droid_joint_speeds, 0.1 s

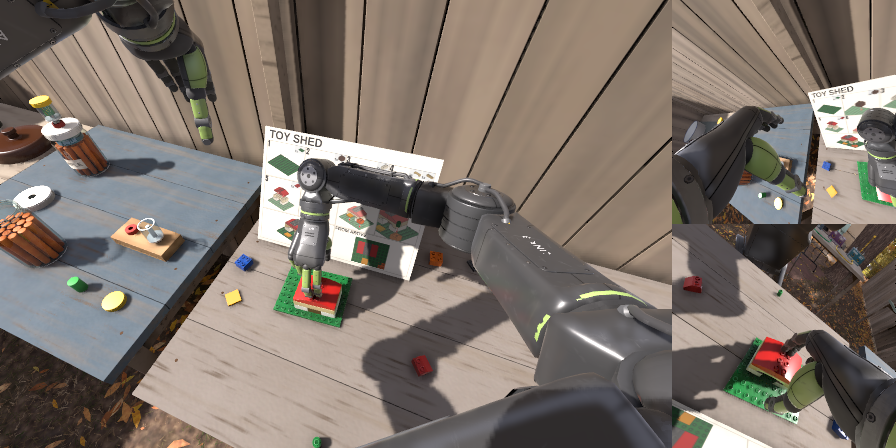R joints 65 18 -79 65 102 -95 -102, 430 -77 78, -4 -7 -100, -86 51 -1, 78, tips 15 0 124, 24 93 125, 7 93 124, -10 40 66, -22 39 59. L joints 104 24 -74 94 -111 97 -114, 528 57 431, 0 0 -100, -100 0 0, 96, tips 15 12 123, 21 -106 124, 4 -106 125, -13 -107 122, -28 -104 102. Torso joints 429. Base. Camera 95 -19 654, 62 -17 -77, -26 -96 0

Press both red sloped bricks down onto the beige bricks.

[-0.14, 0.31, 0.17, 0.38, 0.01, 0.31, -0.23, 0.16, 0.000, 0.000, 0.000, 0.000, 0.000, 0.000, 0.000, 0.000, 0.000, 0.000, 0.000, 0.000, 0.000, 0.000, 0.000, 0.00, 0.01, 0.00, 0.00, 0.00, 0.00, 0.00, 0.00, 0.000, 0.000, 0.000, 0.000, 0.000, 0.000, 0.000, 0.000, 0.000, 0.000, 0.000, 0.000, 0.000, 0.000, 0.000, 0.001, 0.000, 0.000, 0.00]
